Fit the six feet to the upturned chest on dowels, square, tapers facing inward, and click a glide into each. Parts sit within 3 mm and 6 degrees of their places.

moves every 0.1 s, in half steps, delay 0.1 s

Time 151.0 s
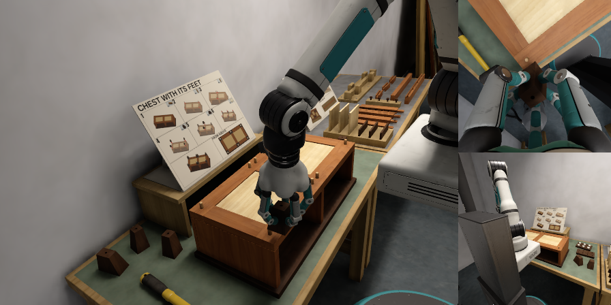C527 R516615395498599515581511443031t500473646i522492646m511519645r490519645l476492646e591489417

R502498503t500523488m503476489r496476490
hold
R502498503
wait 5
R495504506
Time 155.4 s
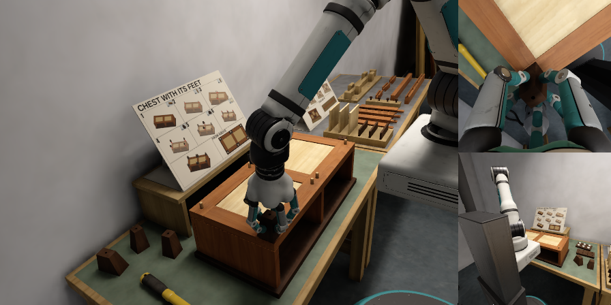C527 R510625401498599515581510442034t500472646i524493646m508522645r493522645l474493645e582493416

Ri500500499m501500499r499500499
Rt500497499i502499499m502502499r498502499l497499499
Ri503499500m502502500r498502500
Rt500497500i502499500
Rt500499501i504498501m505503501r495503501l498499501
R503490500m507502502r493503502l499498502
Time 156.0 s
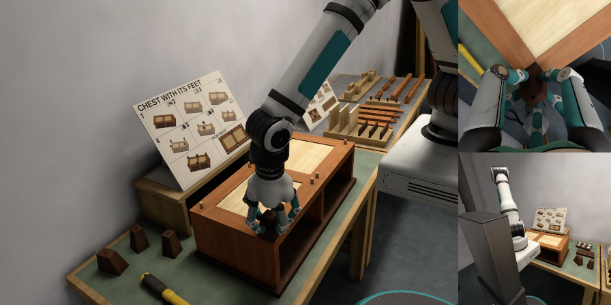C527 R510625401498599515581510442039t500469645i527493645m510524644r491524644l472492645e582493416

R503476500t500500501i503498501m507502502r492502502l498498502
R504462505500502500500t500496501i506497501m508504502r492504502l495497501
R507452510500504500500t500495501m506504501r493504501
R516452528498510501500i505498500l496498500
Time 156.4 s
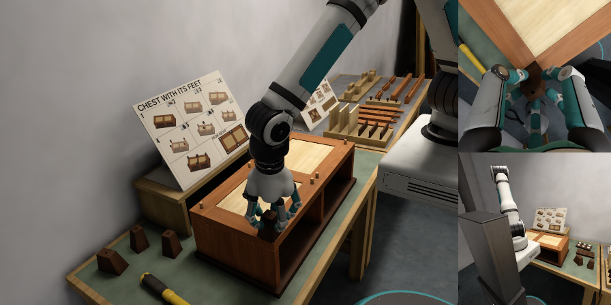C527 R510618402498599515580510441051t500466647i532490647m519528647r481528647l468490647e586491418

R533466557500518503500
R548480584498526504500t500499500
R557490602495536504500
R562498611495544504500
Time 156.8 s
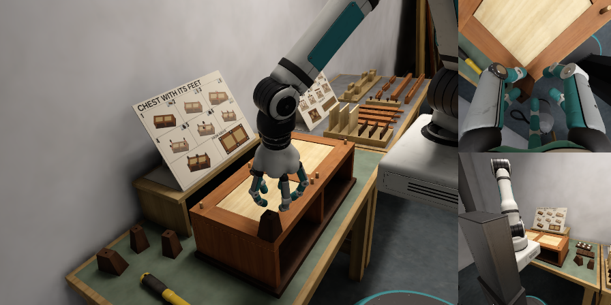C527 R518613416498599513569511429056t500464647i535489646m521529647r479530647l466489647e597485426

R561504614495548504500
R563506613495550504500
R563508613495554504500
R563510613495558504500
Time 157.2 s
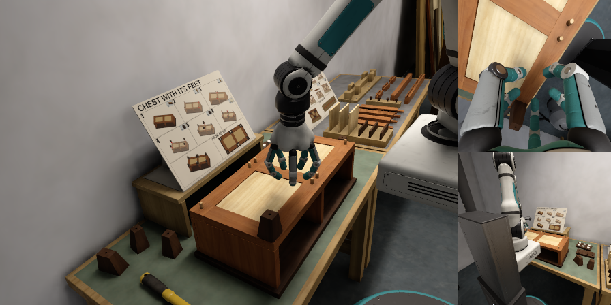C527 R531614441499600509538508408057t500464647i535489646m521529647r479530647l466489647e608482433

R563512613495562504500
R561514614497564502500
R562514616496566501500
R562514616494566499500
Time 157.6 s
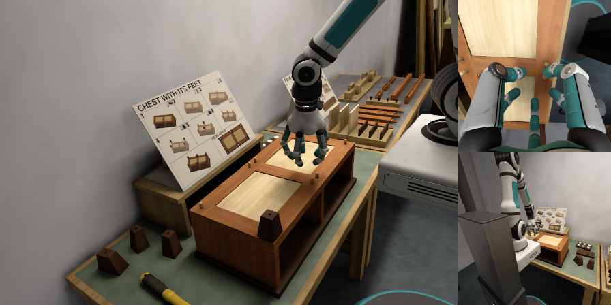C527 R545617465500600504491504400057t500464647i535489646m521529647r479530647l466489647e611481438

R561514614494568499500
R561514614496568498500
R562512616496568498500
R562512616496568495500
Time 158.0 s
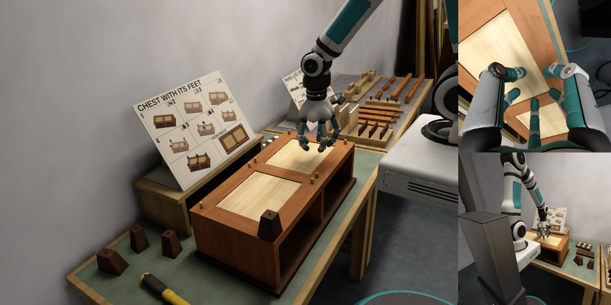C527 R558620490501600498443499418057t500464647i535489646m521529647r479530647l466489647e610483447

R562514616496568495500
R561514614496568495500
R561514614495566494500
R563516613497564492500
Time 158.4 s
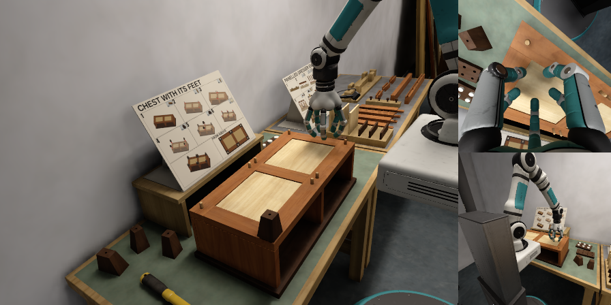C527 R573623518502600492407499462057t500464647i535489646m521529647r479530647l466489647e608487462

R562516616497562492500
R561518614497560492500
R562522611498556491500
R562526611498552491500
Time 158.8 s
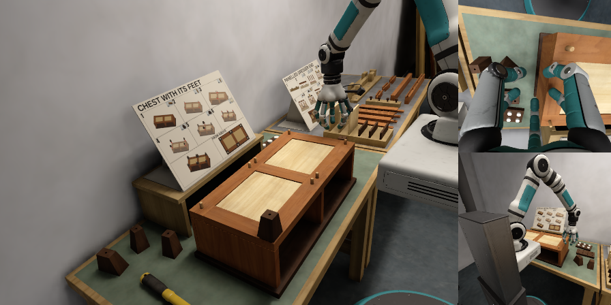C527 R585627540503599488400503502057t500464647i535489646m521529647r479530647l466489647e609496480

R560530610498548491500
R557540605500544493500
R555550599500540493500
R546556583499530496500
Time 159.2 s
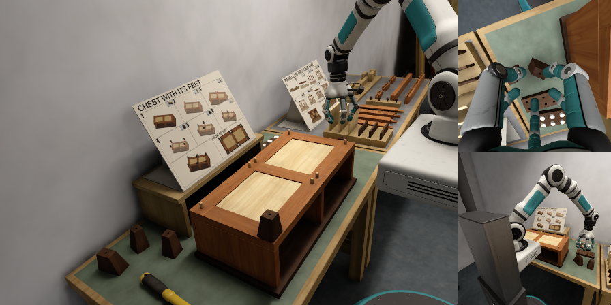C527 R599636566504599485409510540057t500464647i535489646m521529647r479530647l466489647e613511498

R532560559500520497500
R518558534502510496500
R508550514503504498500
R501536502
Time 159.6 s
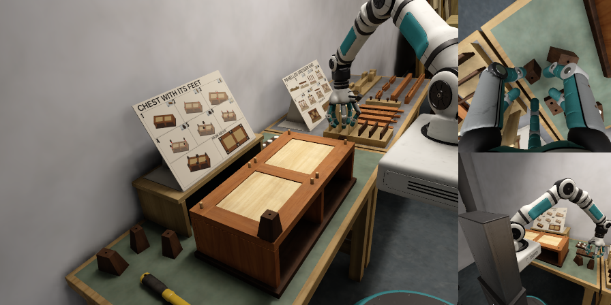C527 R604648575504599484414512549057t500464647i535489646m521529647r479530647l466489647e614523507

R499522496
R499512496
hold
hold
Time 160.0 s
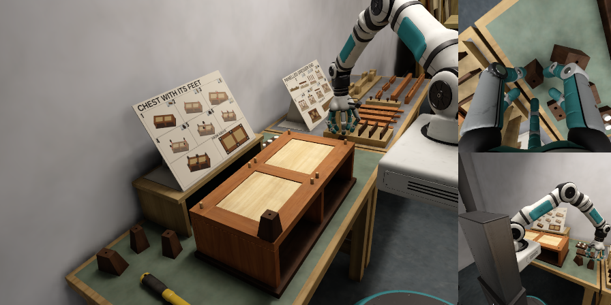C527 R604653575504599484414512549057t500464647i535489646m521529647r479530647l466489647e614525508

hold
hold
hold
R499498496
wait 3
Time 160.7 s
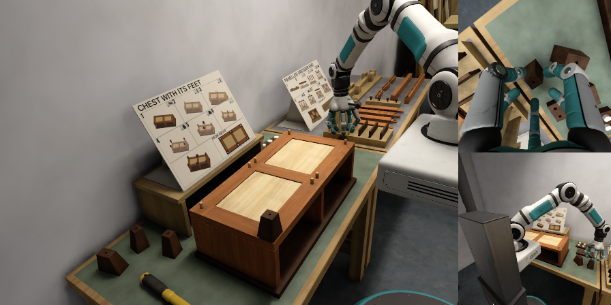C527 R604653575504599485414512549057t500464647i535489646m521529647r479530647l466489647e614525508

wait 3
R499514498
R499532498
R499542498
R500544500
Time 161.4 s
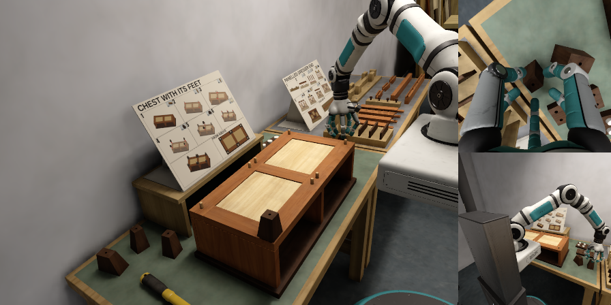C527 R604659575504599484414512549057t500464647i535489646m521529647r479530647l466489647e613529510

R502540499
R502532499t500502500i499500500m499498500r501498500l502501500
R500522497t500505500i496501500m497495500r503495500l505502500
R500514497t500505500
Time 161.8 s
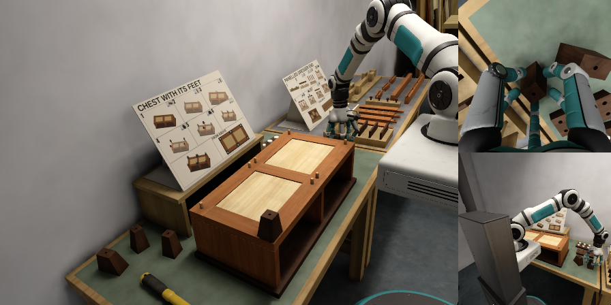C527 R604667575504599484414512549053t500466647i534489646m520528647r479528647l467489647e613534512

Rt500505500i496502500m497495500r503495500l505502500
Rt500505500i496502500m496495500r504495500l505502500
Rt500505500i496502500m496495500l505502500
Rt500505500i496501500m496495500r504495500l505502500
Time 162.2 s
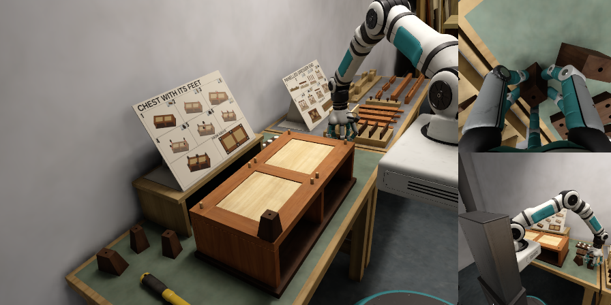C527 R604667575504599484414512549040t500472647i529491646m516522647r483523647l473491647e613535512

Rt500501500i496501500m499499499r504495499l505501500
Ri496501500r501499499l505501500
Ri496501500l501500500
Ri495501500r499500499
Rt500509496i490503495m493490495r507489494l511504494
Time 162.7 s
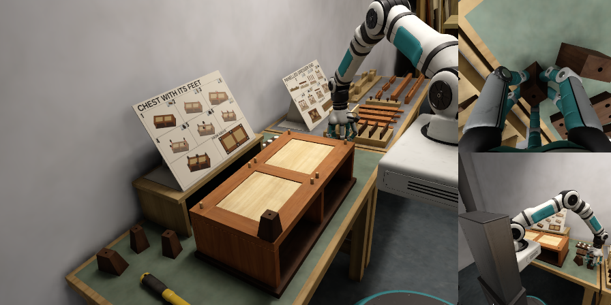C527 R604667575504599484414512549037t500472647i524492647m515521646r485522646l476492647e613535512

Rt500517492i481506489m487482489r513480488l522507487
Rt500517492i481506489m488482489r514480488l523507487
R500490497m490484490r511482490l522507488
R500480497m493484491r508483491
R499470498r507482491
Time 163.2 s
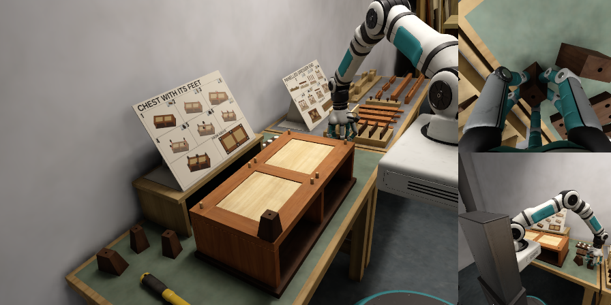C527 R604666575504599485414511549032t500473647i524493646m511519645r489520645l477493646e613533512

R500464497r506482491
R500460497t500518491i479506488m492481490r508480489l524507486
R502464499t500520490i476507486m490479488r509477487l527508484
R500478500t500522488i473508483m489477485r510475485l529509481
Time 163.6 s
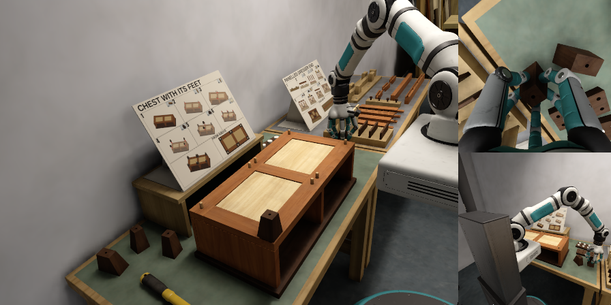C527 R604659575504599485414511549032t500473647i524493646m511519645r489520645l477493646e613528510

hold
Rm490477485r509475485l529508482
R500498497
R500496497
R502484496500504500500
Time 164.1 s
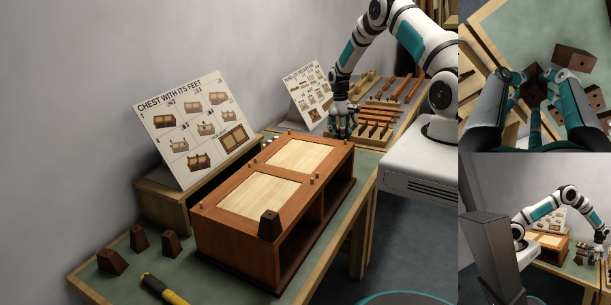C527 R604657575504599484414512549031t500473646i523493646m511519645r489519645l478493646e613528509

R505470496500510500500m491476485r508474485
R513446490502522499500
R522426483504536499500
R535412476504550499500
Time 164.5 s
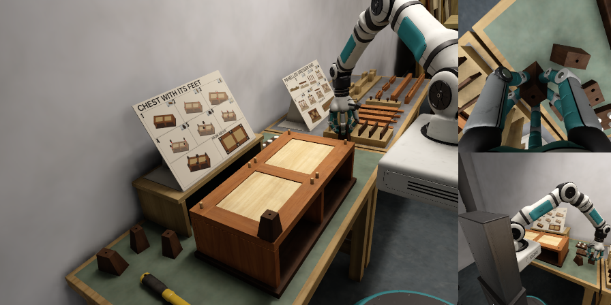C527 R605649574503599485421511560031t500473646i523493646m511519645r489519645l478493646e616520505

R544410469504560499500m492476486r507474485l529509481
R549416465504564499500
R551422464503564500500
R552426463503564500500m493476486r506474486
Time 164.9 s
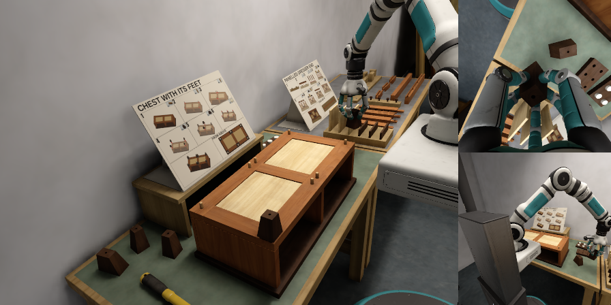C527 R615631568497599489455509589031t500473646i523493646m511519645r489519645l478493646e623504493

R557426459500564500500
R560426457498560501500
R563430457498550501500m494476487r505473486l530509481
R555450461498534501500
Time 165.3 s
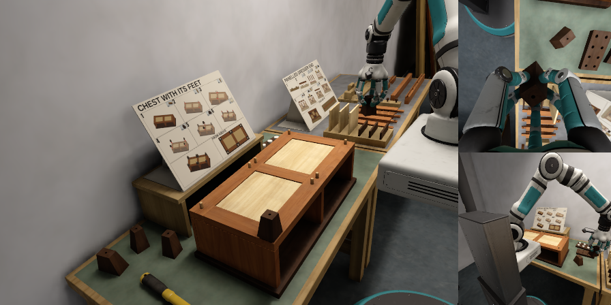C527 R628615559492599492500508600031t500473646i523493646m511519645r489519646l478493646e629494479

R544472469500518500500
R526496481500506500500
R513510490t500523488m495476487r504473486l530509480
R505512496
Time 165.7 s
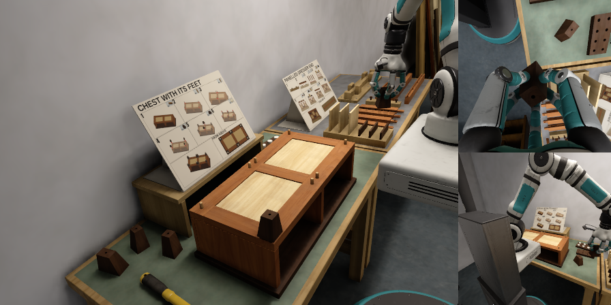C527 R636611554490599494513508599031t500473646i523493646m511519645r489519646l478493646e631491474

R502504499
hold
Ri473508482m496476487r503473486
hold
B503506500
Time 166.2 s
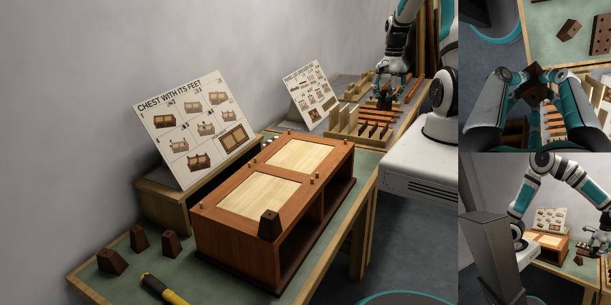C527 R636612554490599493513508599031t500473647i523493645m511519645r489519646l478493646e631492475

Rm497475487r502473485 B507517500
B512530501
B517540501
Rm498476487r501473486l531510479 B521548501
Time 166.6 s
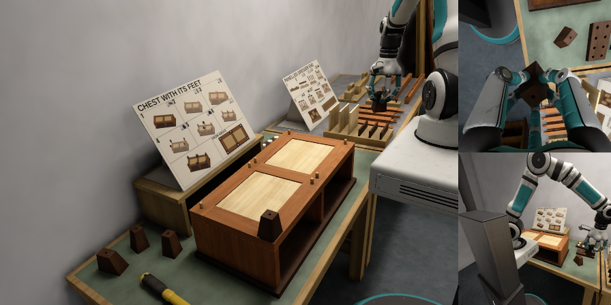C527 R625611548490599493512508599031t500473647i523492645m512519645r489519646l478492646e620491469

B523554501
B524557501
B524557501
B523554501
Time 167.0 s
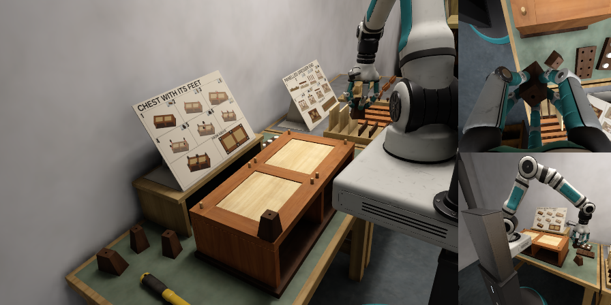C527 R597612535491599493512508599031t500473647i523492645m512519645r489519646l478493646e596491458

Rm499475488 B521548501
B517541501
B513532500
B509521500
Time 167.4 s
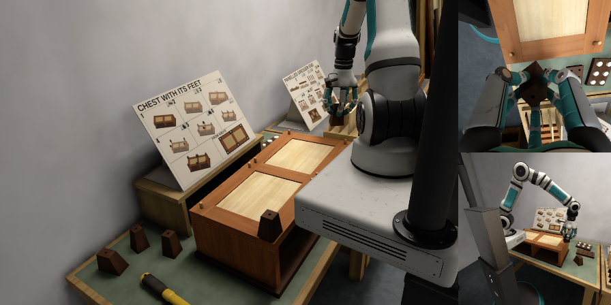C527 R581612527491599493512508599031t500473647i523492646m512519645r489519646l478493646e577492449

hold
Rt500521489i474508484m501477490r500476489l529509482
Rt500517491i480505488m502483493r499481492l523506486
hold
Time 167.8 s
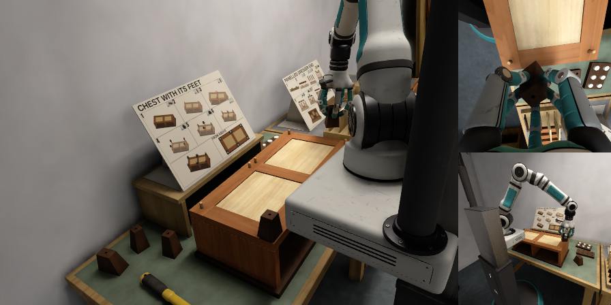C527 R580612527490599493512508599032t500473647i524492646m513518645r489519646l478492646e576492448

hold
Rt500520490
hold
hold
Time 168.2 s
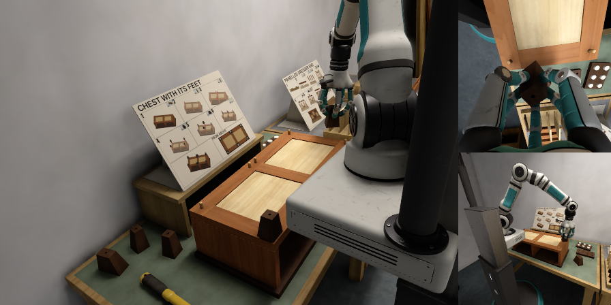C527 R579612527490599493512508599032t500473646i524492646m513518645r489519646l478492646e575492448

R503482498500508500500
R507466492500518500500
R523458480500534503500
R541462469498550504500
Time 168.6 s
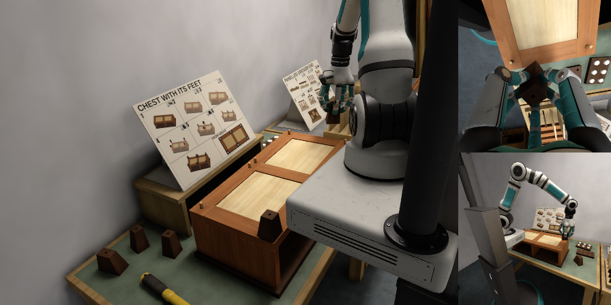C527 R582606525489599495526508596032t500473646i524492646m513518645r489519646l478492646e576489444

R555484461498554504500
R557512459495550504500t500522489i477507486m499481492r500479491l526506484
R539534473497532502500t500524488i474507484m498479490r502477489l529507482
R519546486498514501500t500525487i472508482m496477488r503475487l531508479
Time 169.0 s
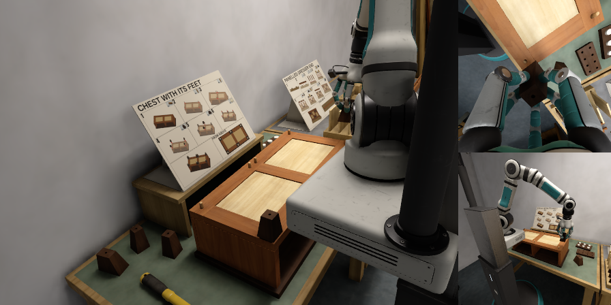C527 R592607518485599497557511582032t500473647i524492646m513518645r489519646l478492646e580488439

R508540494t500518491i478506488m501483493r499481492l525506486
R502526499i479506489m501484494r498482493l524505487
R499514498t500518492
R499508498t500520490i479506488l524505486
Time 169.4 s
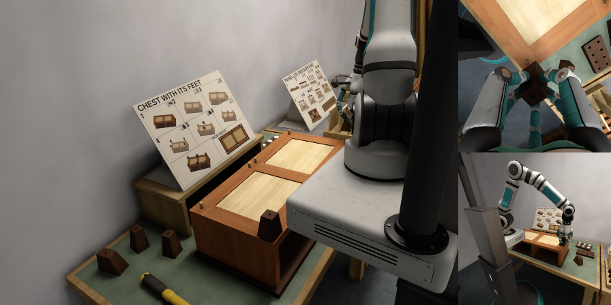C527 R593614518484599497558512580032t500472647i524492646m513518646r489519646l478492646e581489443

hold
hold
hold
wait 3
R494504489
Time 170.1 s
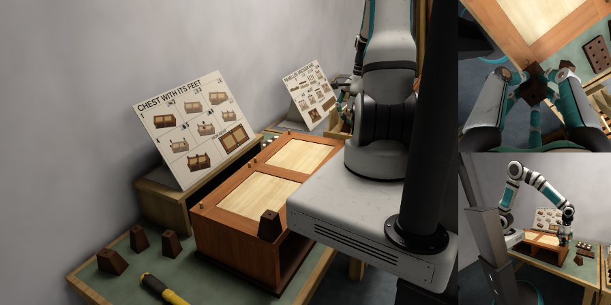C527 R593615517485599497558512581032t500472647i524492646m513518646r489519646l478492646e581490443

R490508483502500499500
R483510478
R481510474500500497500
R484510479
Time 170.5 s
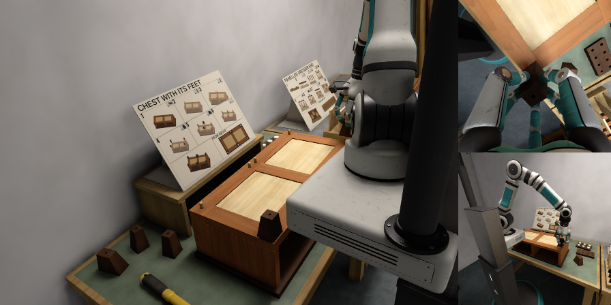C527 R590618513486599497558510581032t500472647i524492646m513518646r489519646l478492646e580488441

R491510484
R497510492
R499508498
R500508500
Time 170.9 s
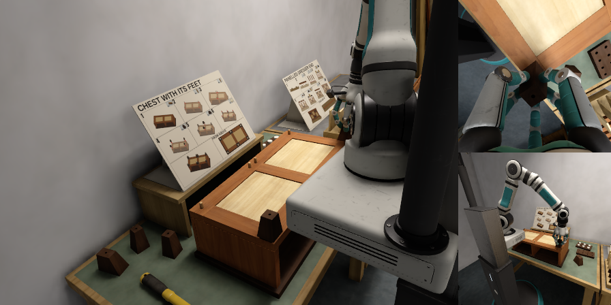C527 R589620511486599497558510581032t500472647i524492646m513518646r489519646l478492646e579488441

R499508498
R499508498
R499506498
R500504497t500521489i477505487m500483493r499482492l526505484
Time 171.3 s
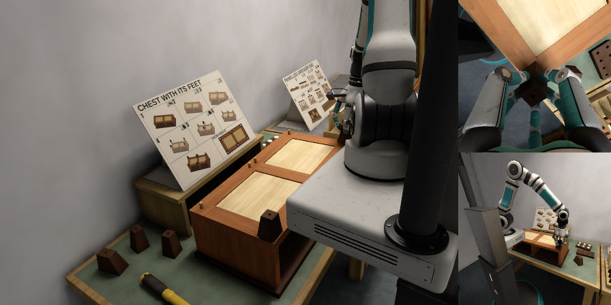C527 R589622512486599497558510581032t500473647i524492646m513518646r489519646l478492646e580489442

Rt500523488i475506485m499481491r501479491l529506482
R499502498t500524487i472507482m497479489r502477488l531507479
Ri471508481m496478488r503476487l532507478
R499504498t500530481i467509476m493474484r506472483l536509473
R499512498t500537474i460512467m487467475r512465474l543511463
R500522497t500537473i459512465m486466474r513464473l544512461
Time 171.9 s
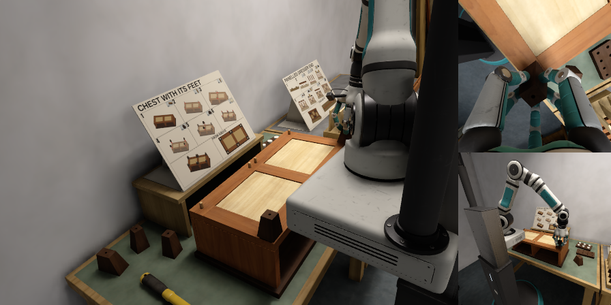C527 R589622512486599497558510581031t500473646i523492645m512518645r489519646l478492646e580489443

R500528497t500534477
R499532498
R499530498m487466474r512464473
R499526498t500534478i461513468m477467467r522466466l541514465
